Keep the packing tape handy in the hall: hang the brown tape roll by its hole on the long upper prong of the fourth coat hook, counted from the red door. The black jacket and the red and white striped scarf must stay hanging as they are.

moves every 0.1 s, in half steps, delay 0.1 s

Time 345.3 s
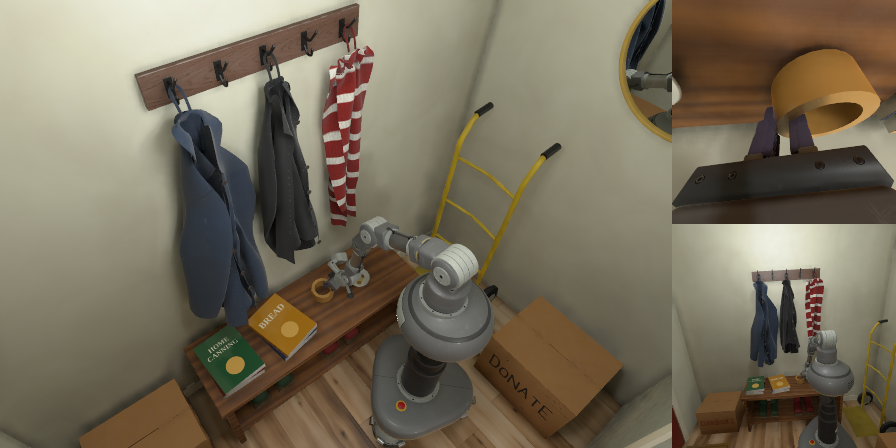C549 R499946545455582536438500422018e543816519

R571468437
R575470434
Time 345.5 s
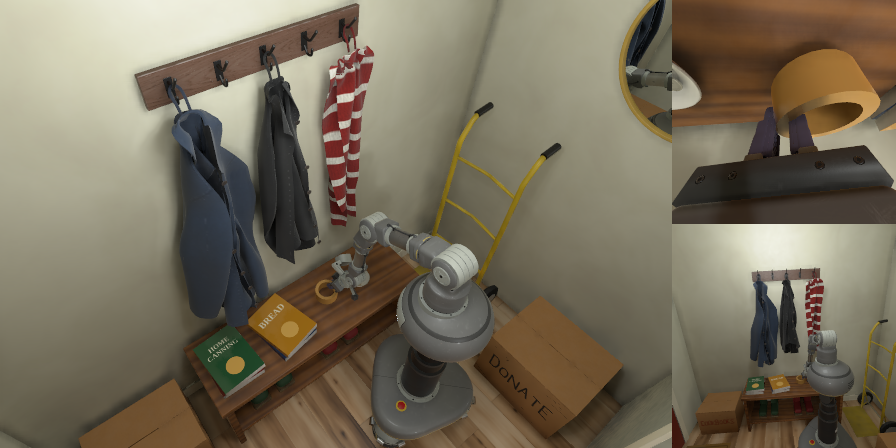C549 R504943541455582536438500422018e543812520

R575470434e513476520
R569466440
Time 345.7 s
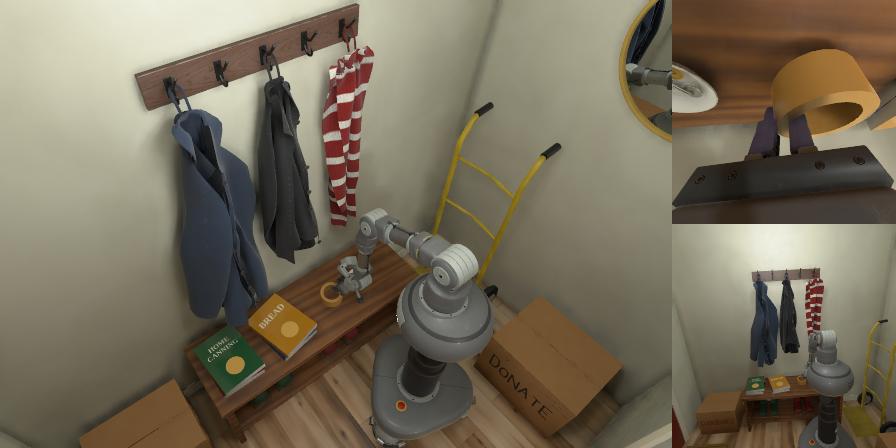C549 R512940534455582536438500422018e544808522

R559464449
R544464459
